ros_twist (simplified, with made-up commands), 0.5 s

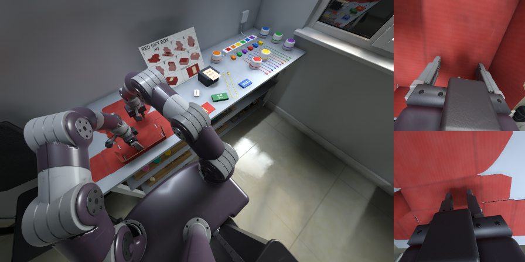R 585 -78 46, 18 7 -98, -2 -100 -7, 34. L 464 11 16, 0 -10 -100, -100 3 0, 85. Base. Camera -8 -42 710, 39 -32 -86, -63 -78 0

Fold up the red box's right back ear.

right_twist: {linear: {x: 0.028, y: -0.109, z: -0.009}, angular: {x: -0.14, y: 0.07, z: -0.01}}
right_gripper: {position: 0.034}
left_twist: {linear: {x: 0.000, y: -0.001, z: 0.000}, angular: {x: 0.00, y: 0.00, z: 0.00}}
left_gripper: {position: 0.086}
cmd_vel: {linear: {x: 0.000, y: 0.000}, angular: {z: 0.000}}
